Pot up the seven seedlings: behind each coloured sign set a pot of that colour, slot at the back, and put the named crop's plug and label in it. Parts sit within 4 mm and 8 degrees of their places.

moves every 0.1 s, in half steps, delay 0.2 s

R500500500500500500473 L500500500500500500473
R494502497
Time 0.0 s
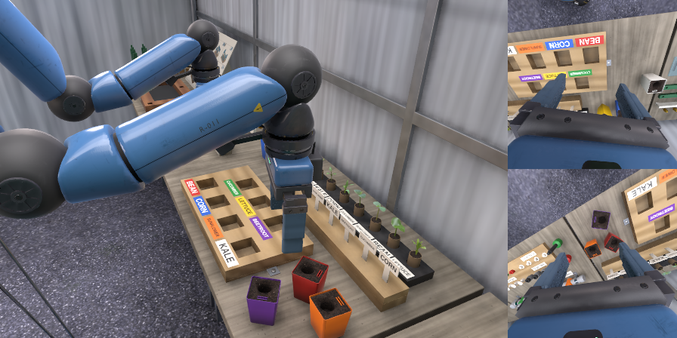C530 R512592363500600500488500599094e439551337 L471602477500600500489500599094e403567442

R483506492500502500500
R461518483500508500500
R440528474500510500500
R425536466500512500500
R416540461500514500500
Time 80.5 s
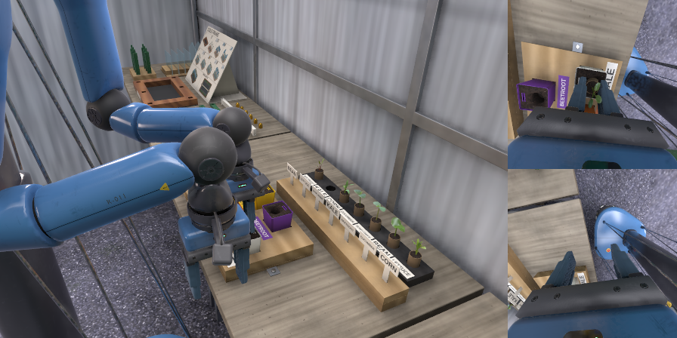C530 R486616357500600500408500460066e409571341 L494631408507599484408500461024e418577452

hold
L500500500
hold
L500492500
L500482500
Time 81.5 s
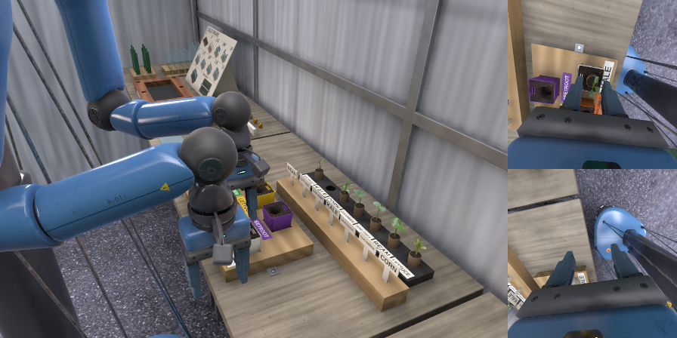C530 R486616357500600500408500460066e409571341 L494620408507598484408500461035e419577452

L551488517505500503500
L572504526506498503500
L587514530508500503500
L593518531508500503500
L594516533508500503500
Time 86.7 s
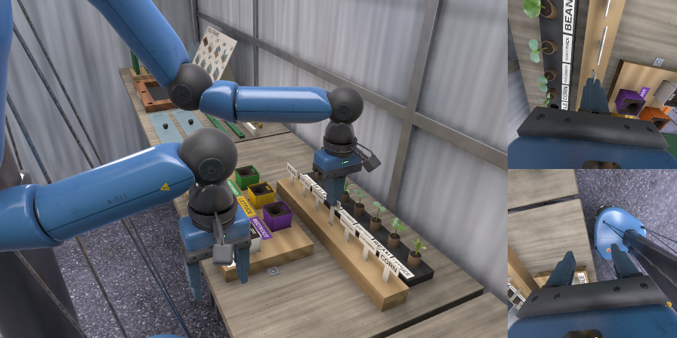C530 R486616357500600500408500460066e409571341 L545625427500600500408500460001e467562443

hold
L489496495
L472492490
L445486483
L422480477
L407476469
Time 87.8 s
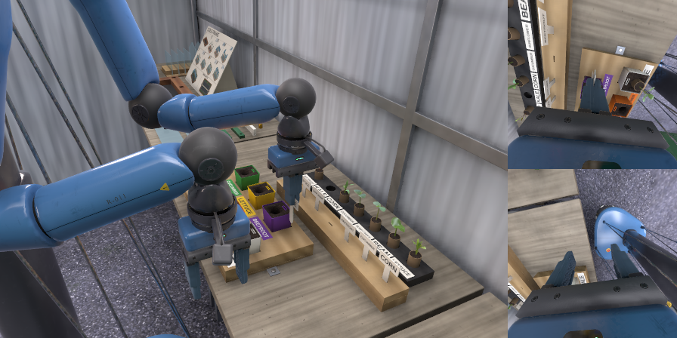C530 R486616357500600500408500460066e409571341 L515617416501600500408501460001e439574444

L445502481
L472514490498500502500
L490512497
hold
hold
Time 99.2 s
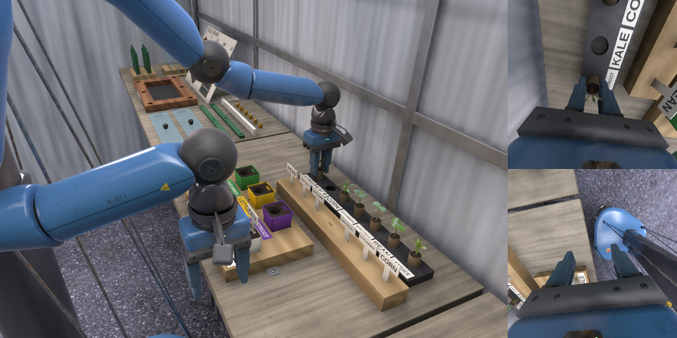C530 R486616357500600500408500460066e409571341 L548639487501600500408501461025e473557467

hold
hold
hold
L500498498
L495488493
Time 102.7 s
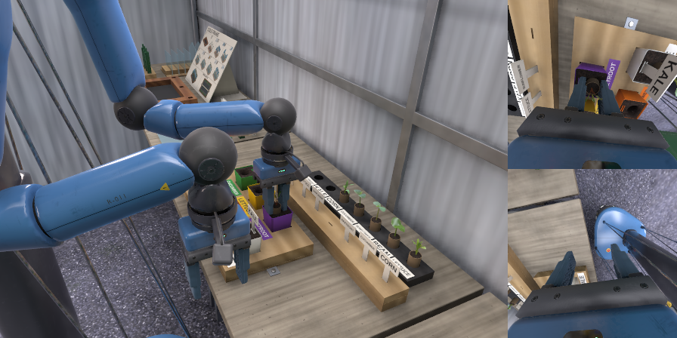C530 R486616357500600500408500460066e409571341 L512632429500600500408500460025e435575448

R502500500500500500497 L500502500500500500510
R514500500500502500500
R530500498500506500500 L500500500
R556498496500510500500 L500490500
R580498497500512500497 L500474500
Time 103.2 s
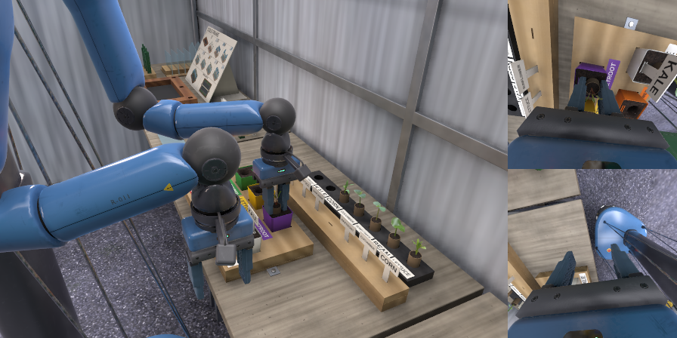C530 R489616357500600500408500462063e412572342 L512632429500600500408500460027e435575448

R598500496500516500500 L502452500
R606500493500518500497 L500436502
R608498493500518500500 L498438516
R608498493500518500497 L495450537
R608498495500518498500 L491470566
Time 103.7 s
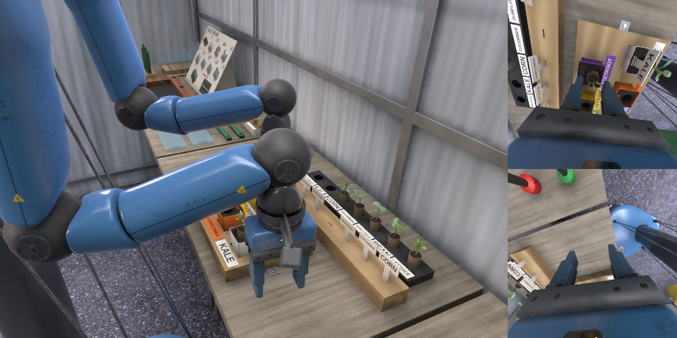C530 R516616356500600500403500476057e439577348 L512619430500600500408500460035e435575448

R606498495500518498497 L488488590
R598498496498516500500 L486498601
R588498496498514500497 L486500603
R564500497500510498500 L486500603
R538500497500506498497 L486500603
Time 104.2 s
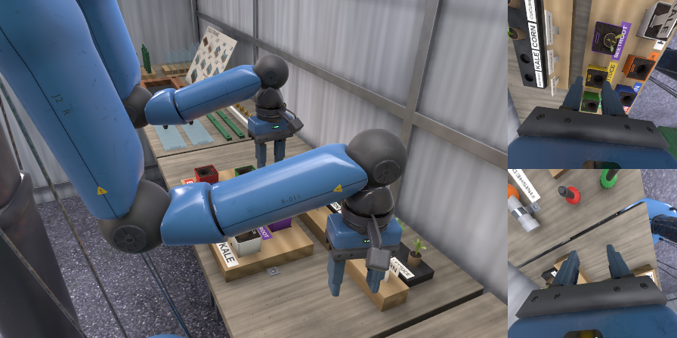C530 R544616355499600500400499492048e466574350 L509615454500600500408500460035e431576453

R516498498 L486498603500500500500
R504498499500502498497 L486498603
L489500596
R498500500500500500497 L492502584
L494506559
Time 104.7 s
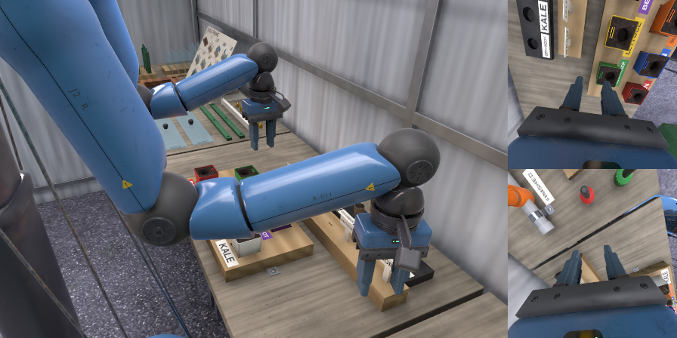C530 R549616355500600500400500495042e471573350 L505615482500600499408500460035e431576458

R500500500500500500497 L497508533
L498504512
L500500502
hold
L500500500
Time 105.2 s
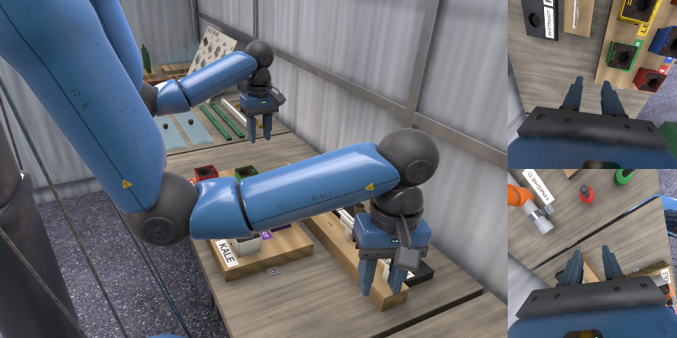C530 R549616355500600500400500495036e471573350 L504616491500600500408500460035e432576460

B500500501
B500502509
B501506525
B502511542
B502514554
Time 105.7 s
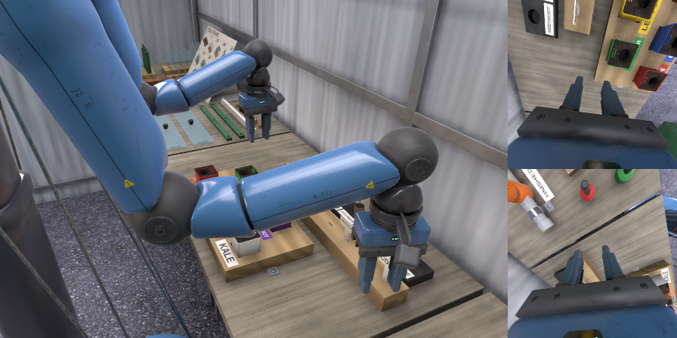C530 R550616360500600500400500492036e472573353 L500616494500600500410500457035e430576461

B501516562
B501516564
B502515561
B502513553
B501510540
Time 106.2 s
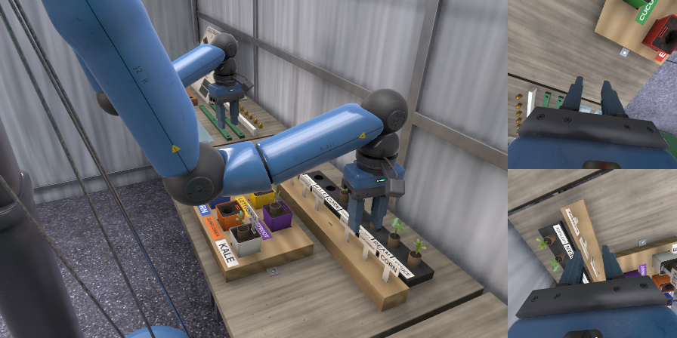C530 R553616402500600499405500469036e479573376 L474616522500600499422500438035e413576473

B500505523
hold
hold
hold
hold
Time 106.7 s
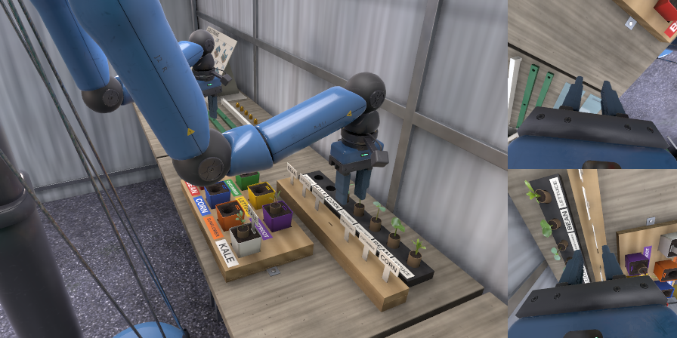C530 R552616416500600499408500462036e480573385 L463616529500600500427500432035e407576475

hold
hold
R506502501
R520508497
R538516495
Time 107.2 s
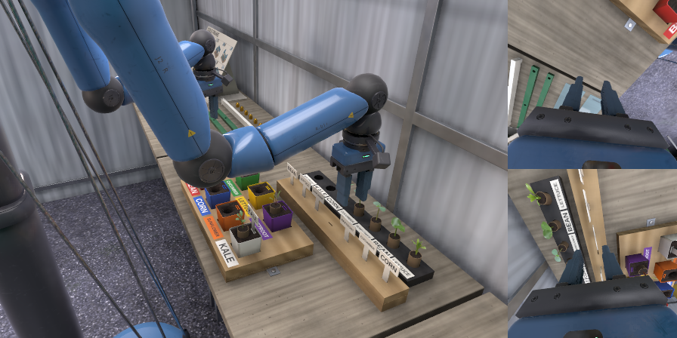C530 R552616416500600500408500462036e480572385 L463616529500600500427500432035e407576475

R554524494
R568530495500498500500
R576532495
R570530496
R560524496
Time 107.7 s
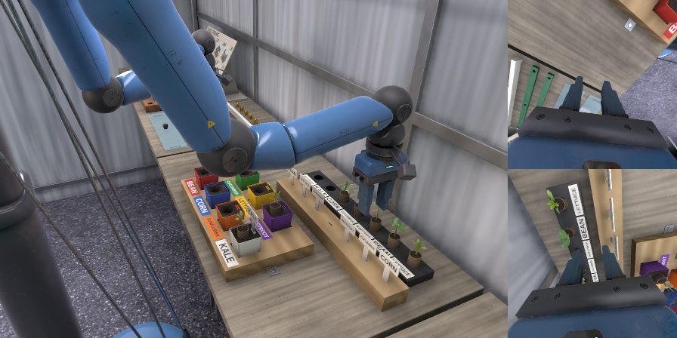C530 R568623414500600500408500461036e493567387 L464616528500600500427500432035e407576475

R542516496
R524508497
R510504499
hold
hold
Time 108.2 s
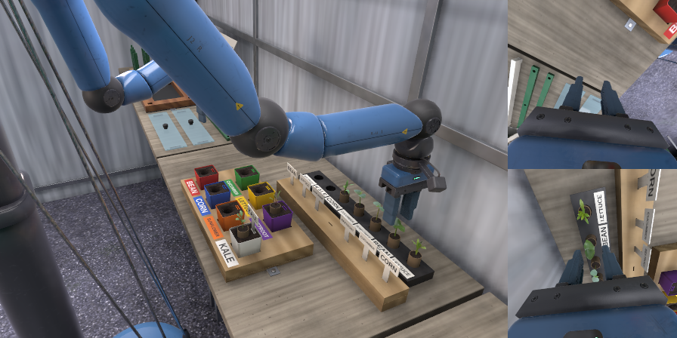C530 R578628414500600500408500461036e502561389 L464616528500600500427500432035e407576475

R498512500
R500528502500498500500
R502548502
R500560500
R500550500
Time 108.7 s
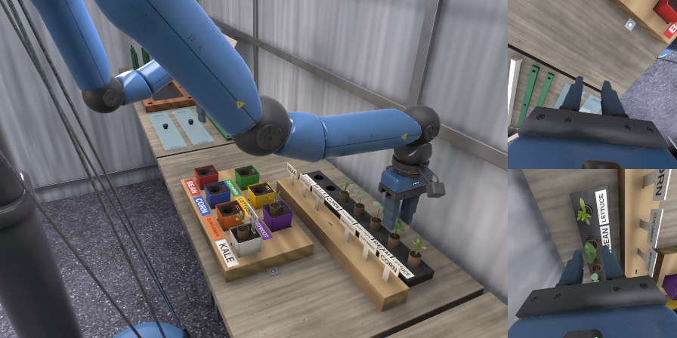C530 R578634414500600500408500460036e504560390 L463616528500600500427500432035e407576475

R500534500
R500516500
hold
R500498500
hold
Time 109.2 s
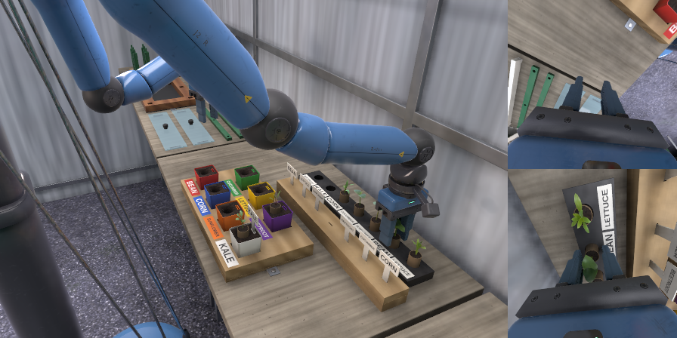C530 R578642414500600500408500460036e506558391 L464616528500600500427500432035e407576475

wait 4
R500498498
hold
hold
R500500500
R500500500500500500497
hold
hold
hold
R500500500500500500497
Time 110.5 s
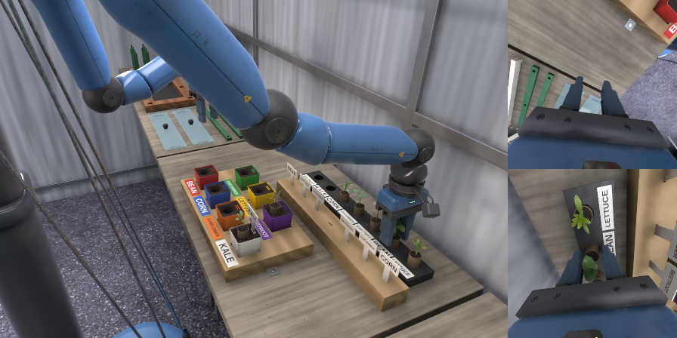C530 R578642414500600500408500460033e506558390 L464616528500600500427500432035e407576475

hold
R500498500500500500497
hold
R498500500500500500497
hold
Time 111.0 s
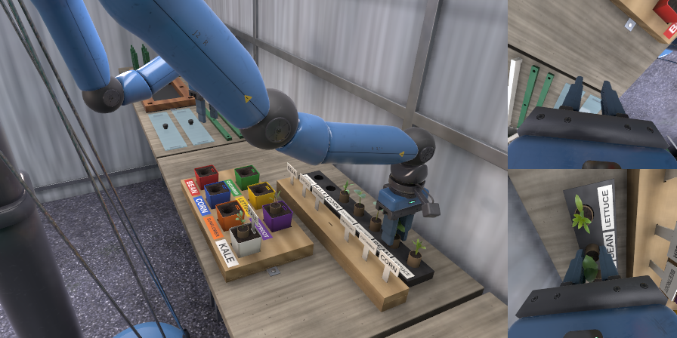C530 R578642414500600500408500460027e506558390 L464616528500600500427500432035e407576475

R500500500500500500497
hold
R500488500
R500466500
R500464500
R498480498
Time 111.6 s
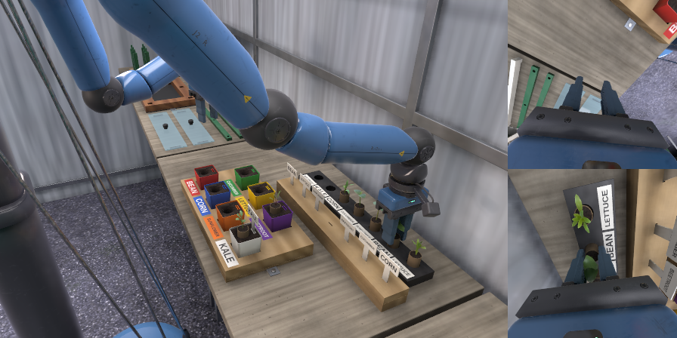C530 R578640414500600500408500460024e505559390 L464616528500600500427500432035e407576475

hold
hold
hold
R494490501
R484478500
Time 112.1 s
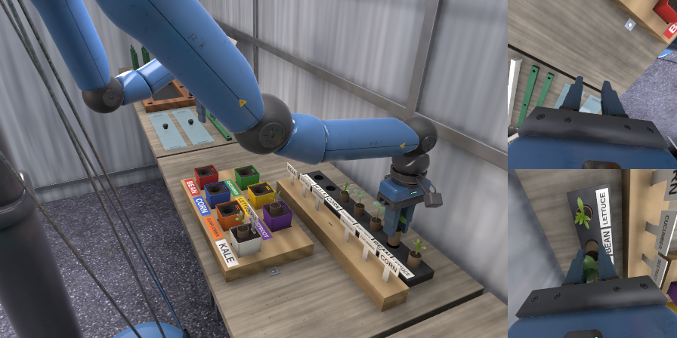C530 R578636414500600500408500460024e504560390 L463616528500600500427500432035e407576475

R468460502
R450446505
R433440511
R422442519
R415450530
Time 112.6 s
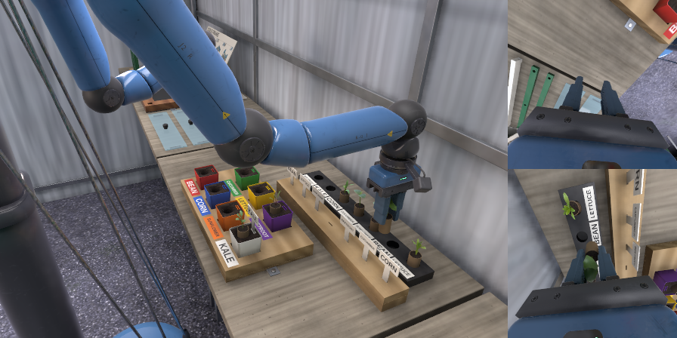C530 R568625415501600500408501460024e492567388 L464616528500600500427500432035e407576475

R412464539
R412480547
R412490553
R413496557
R413500557
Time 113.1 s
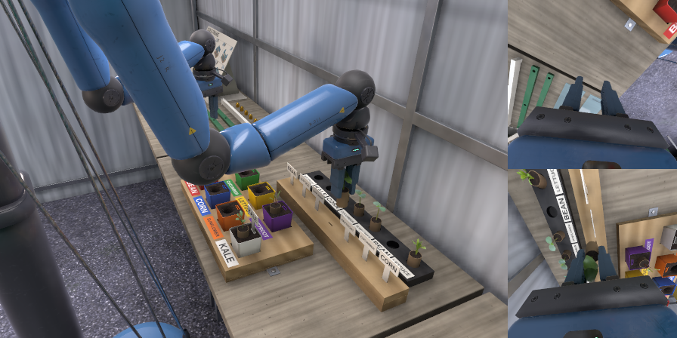C530 R544616426501600499408500460024e476573386 L463616528500600500427500432035e407576475

R413500557
R413500557502500502500
R413500557
R413500557
R413500557
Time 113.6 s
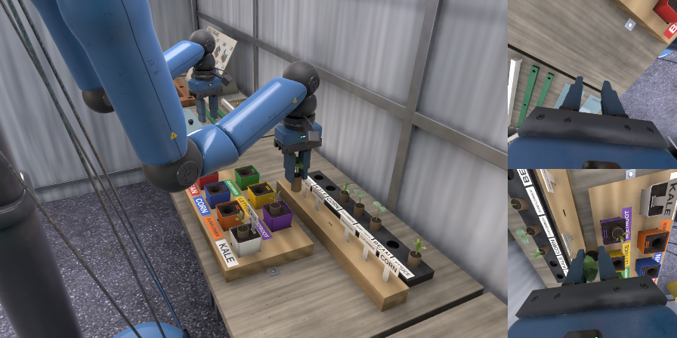C530 R520616441501600500408500460024e465576385 L463616528500600500427500432035e407576475

R415500558
R413502559
R413502559
R413502557
R413506557
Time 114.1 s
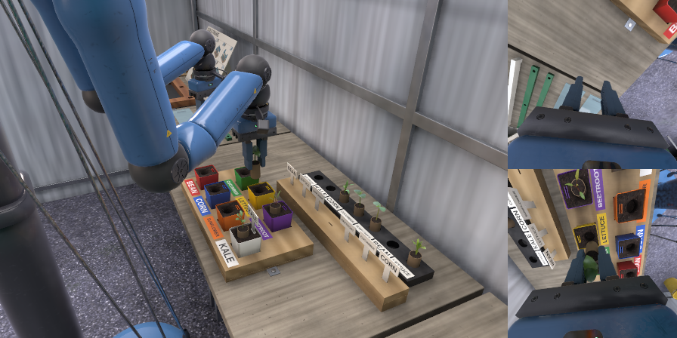C530 R495616456501600500408500460024e460576387 L463616528500600500427500432035e407576475

R415512556
R417518554
R422524549
R433526542
R452520529
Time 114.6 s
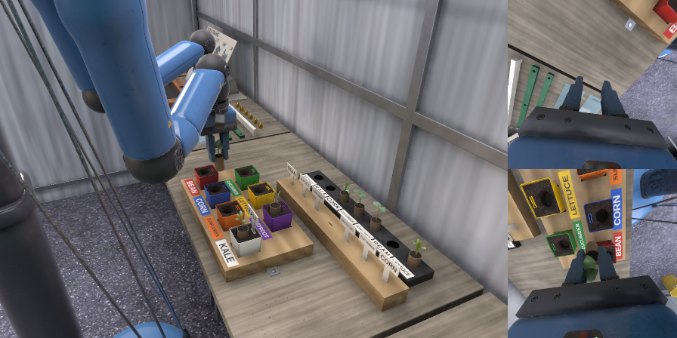C530 R472620470501600500408500460024e457575393 L463616528500600500427500432035e407576475

R472514516
R489506508
R496502503
hold
hold
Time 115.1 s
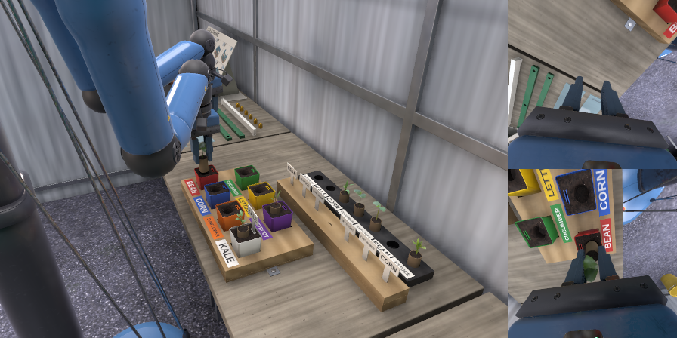C530 R465623474500600500408500460024e456574395 L463616528500600500427500432035e407576475

R500508500
R500518500
R500526500
R500530500
R500528500
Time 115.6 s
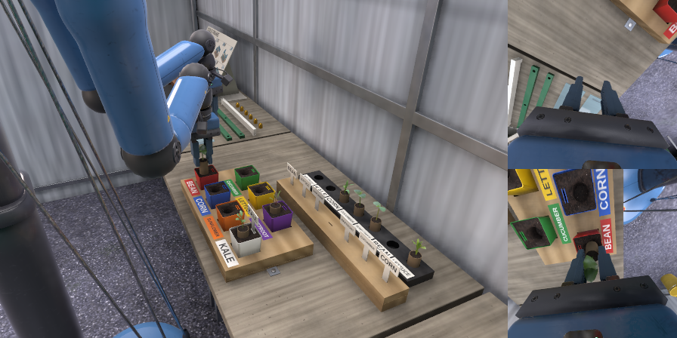C530 R465627474500600500408500460024e456575395 L463616528500600500427500432035e407576475

R500520500
hold
R500502500
hold
hold
R500500500
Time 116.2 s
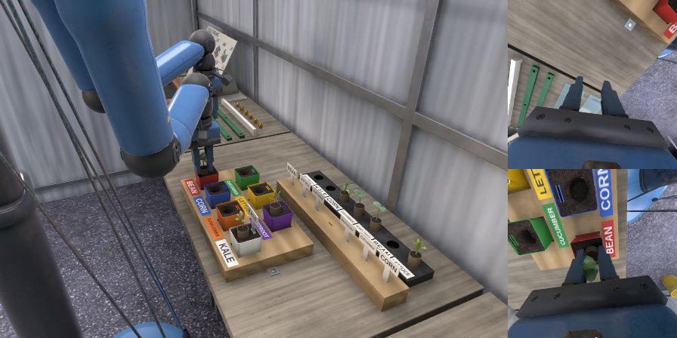C530 R465631474500600500408500460024e456575395 L463616528500600500427500432035e407576475

hold
hold
hold
R500500500500500500511
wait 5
R500494500
R500484498
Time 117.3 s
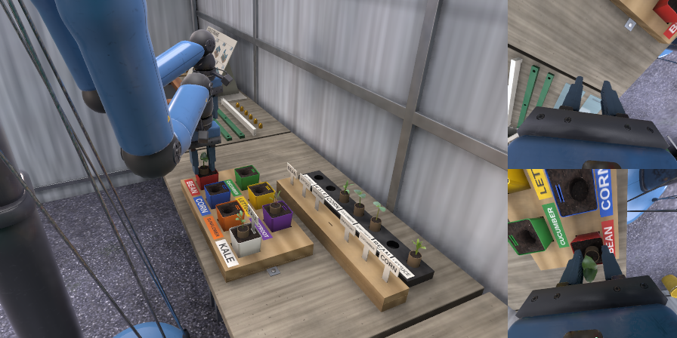C530 R465631475500600500408500460035e456575395 L463616528500600500427500432035e407576475

R500468498
R500444500
R506428499
R522434495
R545452490
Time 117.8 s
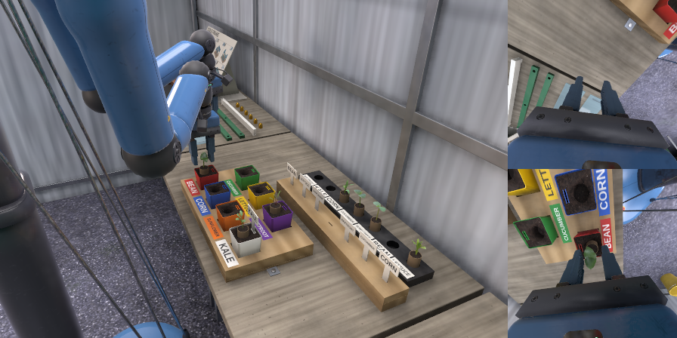C530 R465620474500600500408500460035e456574396 L463616528500600500427500432035e407576475

R575476485
R593496483
R600510480
R602516480
R600518482
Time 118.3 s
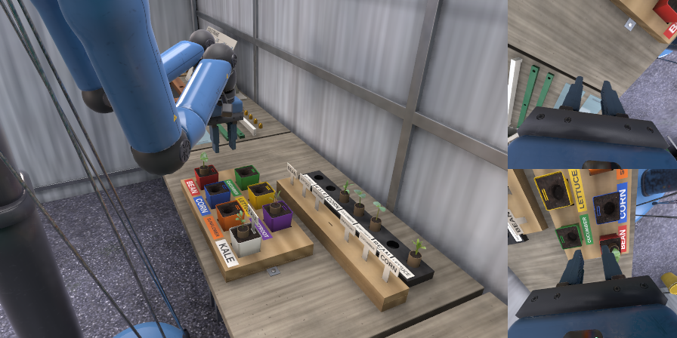C530 R486614471499600500408499460035e461574397 L463616528500600500427500432035e407576475

R600518482
R600518480
R600518480
R602518480
R602518480
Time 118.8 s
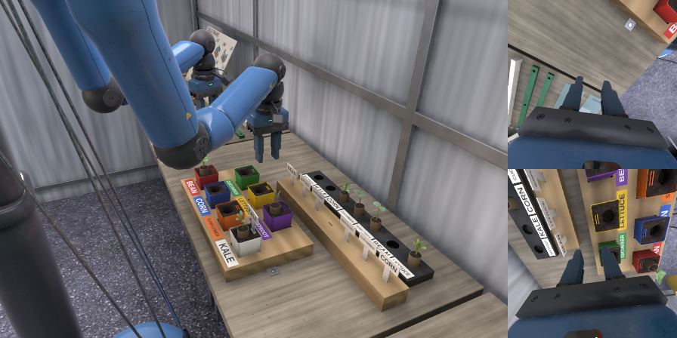C530 R514619466499600500408499460035e471572400 L463616528500600500427500432035e407576475

R600518482
R600518482
R600516480
R596516480
R589514484
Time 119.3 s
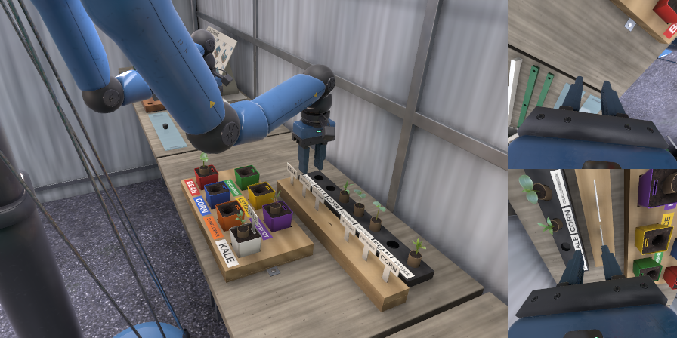C530 R542625461499600500408499460035e485565405 L463616528500600500427500432035e407576475

R573512486
R549508491
R528504496
R512500498
hold
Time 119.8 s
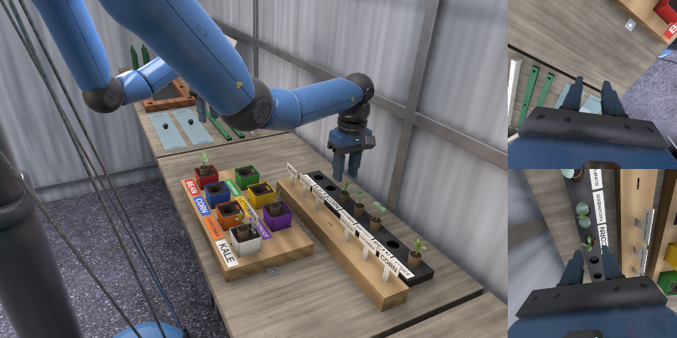C530 R559628458499600500408500460035e498557408 L464616528500600500427500432035e407576475

hold
hold
hold
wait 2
R498500502
hold
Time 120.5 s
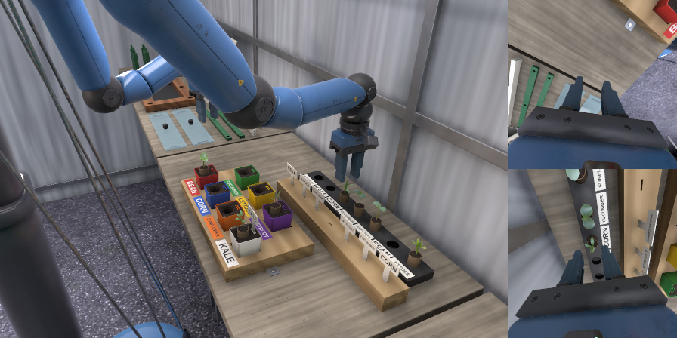C530 R560628458500600500408500460035e498557408 L464616528500600500427500432035e407576475

hold
hold
R500512500
R500528500
R500546500
R500558500
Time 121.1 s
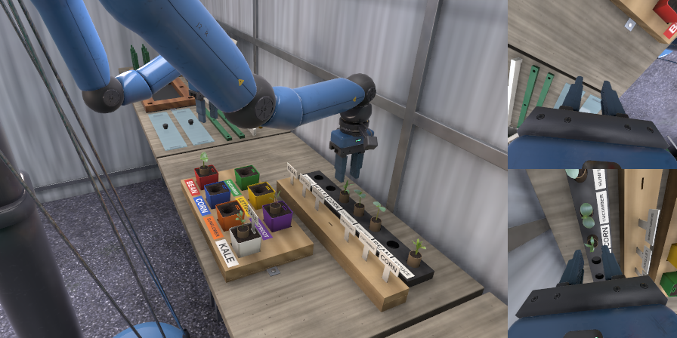C530 R559630458500600500408500460035e498557409 L463616528500600500427500432035e407576475

R500552500
R500534500
R500516500
hold
hold
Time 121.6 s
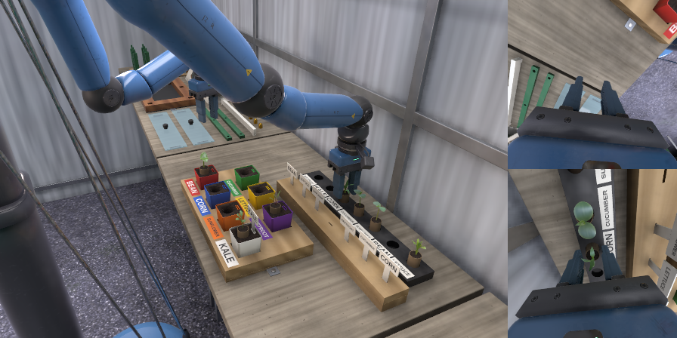C530 R560642458500600500408500460035e502553412 L464616528500600500427500432035e407576475

hold
R500500498500500500497
hold
hold
hold
R498498500500500500497
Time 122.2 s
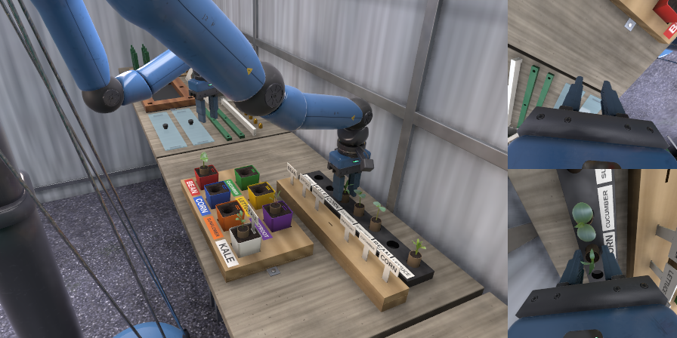C530 R560642458500600500408500460035e502553412 L463616528500600500427500432035e407576475

hold
R500500500500500500497
hold
R500498500500500500497
hold
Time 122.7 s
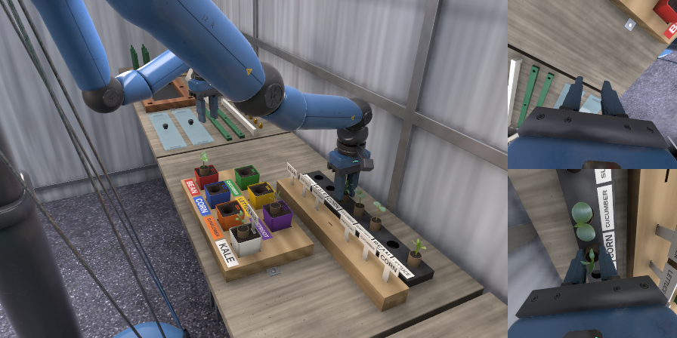C530 R560642458500600500408500460026e502553412 L463616528500600500427500432035e407576475

R500496500500500500497
R500478500
R500462500
R500470500
hold
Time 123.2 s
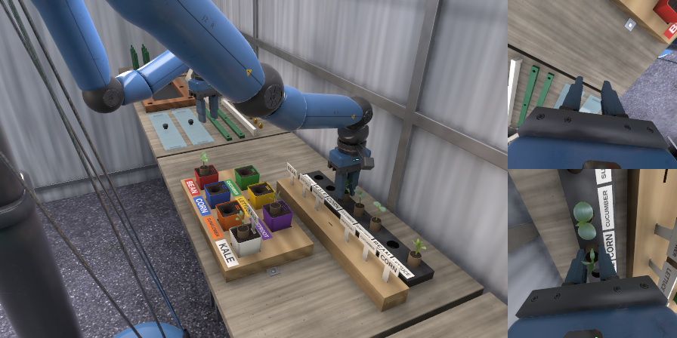C530 R560639458500600500408500460024e500555410 L464616528500600500427500432035e407576475

hold
R500500500
R498498500
R492490499
R482478499
